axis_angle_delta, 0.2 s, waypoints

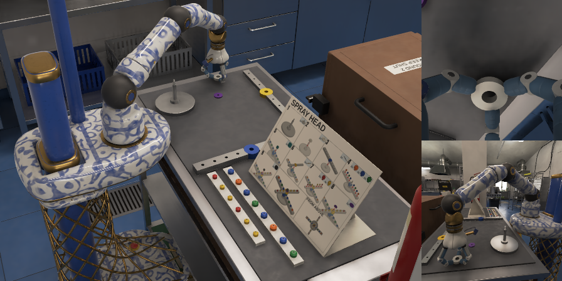R 574 327 17, 1 0 -100, 0 100 0, 33, tips 0 -27 132, 20 12 132, -20 12 132. Base. Camera -296 -1446 1206, 34 72 -61, 90 -43 0

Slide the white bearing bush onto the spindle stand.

position: 0.0 0.0 1.7; gripper: 1.9; thumb: 0.0 0.4 -0.2; index: -0.5 -0.3 -0.3; middle: 0.6 -0.4 -0.3
base: 0.0 0.0 0.0
